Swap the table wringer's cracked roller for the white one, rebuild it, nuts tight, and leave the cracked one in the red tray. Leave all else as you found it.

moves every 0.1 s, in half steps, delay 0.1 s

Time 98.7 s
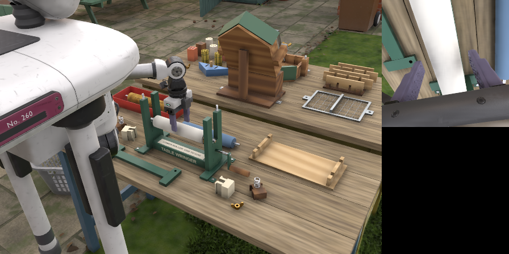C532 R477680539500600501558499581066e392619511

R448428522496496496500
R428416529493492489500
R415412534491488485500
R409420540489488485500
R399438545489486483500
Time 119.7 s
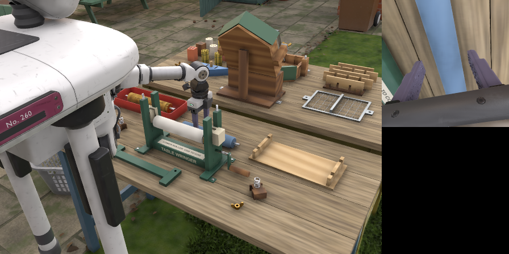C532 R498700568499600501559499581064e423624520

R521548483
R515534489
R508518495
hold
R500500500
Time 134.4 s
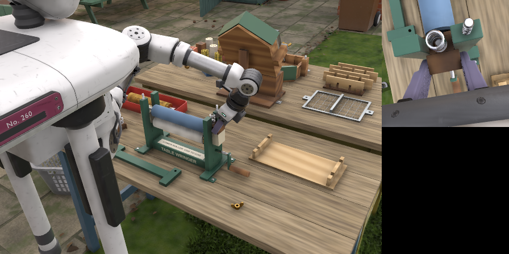C532 R512670514460586530559499581043e452593513

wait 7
R500500500500500500521
hold
hold
hold
hold
hold
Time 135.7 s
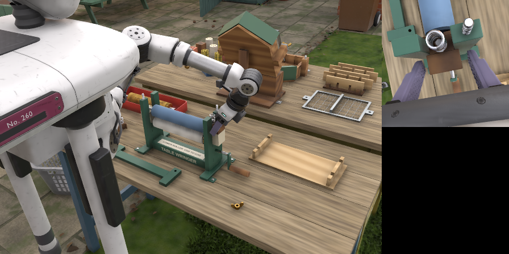C532 R512670514460586530559499581064e452593513

R502494498
R515468491
R521438485
R503410490498494496500
R474396504495488492500
R440404526491484487500
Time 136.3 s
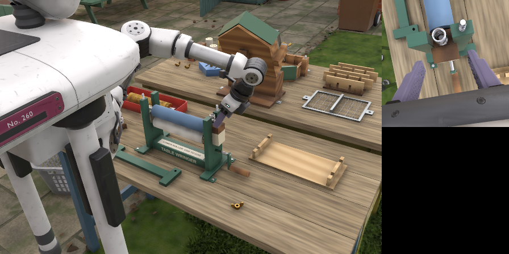C532 R514658511460587529557499582064e451587511

R415424540489480485500
R400448549489476483500e365508505
R392464553491474481500e360530502
R388480558491470479500e358530490
R388492558492470477500
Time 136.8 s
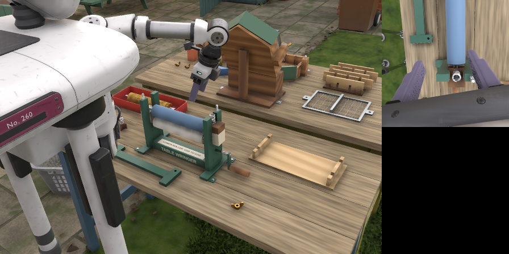C532 R492640522470594514541499591064e419583511

R390504559492468475500
R392514561494468474500
R394524561496468474500e389536450
R396532561496468474500e400536445
R397538563498466472500
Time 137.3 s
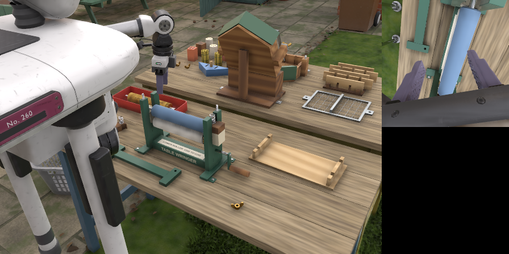C532 R462642538491600502512499599064e384592501

R401546565502466472500
R405554566504466472500
R407558564504468472500
R411564566506468474500
R415572566508470476500
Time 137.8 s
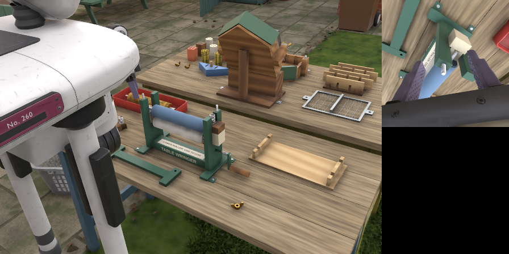C532 R435654555517598504481500598064e364609488

R419576567510470477500
R421580567510472479500
R427586567509474481500
R433590568509476483500
R437594568511478483500
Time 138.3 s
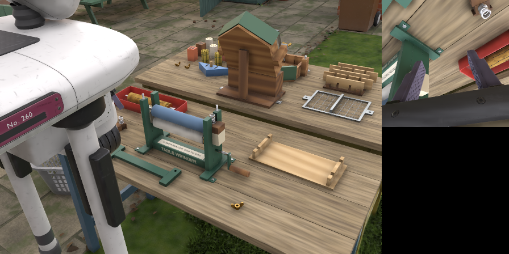C532 R413675573535592518455500589064e357628480

R443592564511482487500
R456576551506488494500
R471554536
R489526519
R498508506500500500500
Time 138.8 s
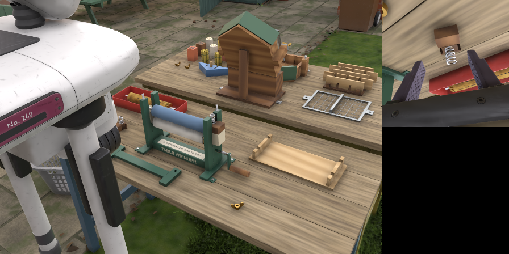C532 R399697588541587529444499583064e361643482

hold
hold
hold
R502504502
R506522504
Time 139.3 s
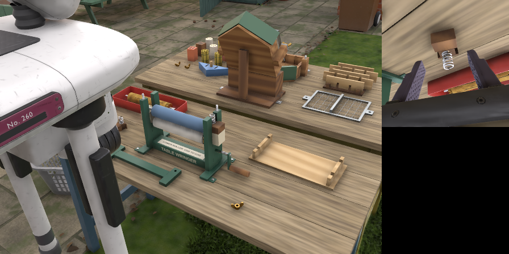C532 R399698589541587529443499582064e362643483

R512544507
R513556509
R513554509
R512542507
R508530505
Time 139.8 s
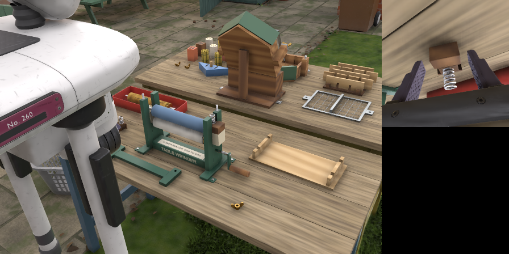C532 R402710591541587528444500583064e365648485

R502516502
R502506502
hold
R500500500500500500460
R500500500500500500460
R500500500500500500460
hold
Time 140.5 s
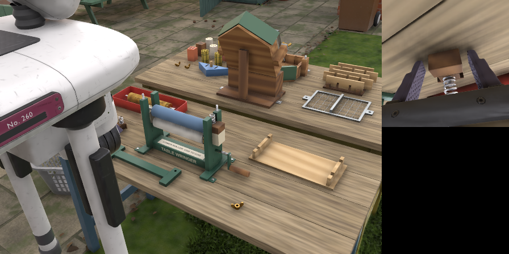C532 R402713592541587529444499583064e367650486

hold
R500500500500500500460
R500500500500500500490
R500500500500500500490
R500500500500500500490
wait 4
R500480500
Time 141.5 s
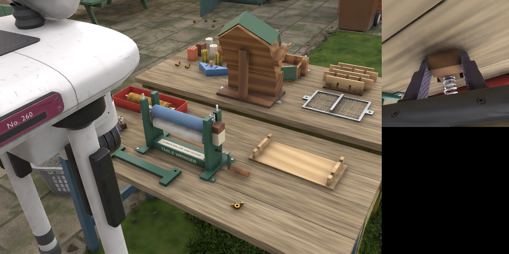C532 R402713592541587529444499583043e367650486

R502458498
R513440491500506500500
R525432484500516500500
R538414475500530500500
R546398467500546500500
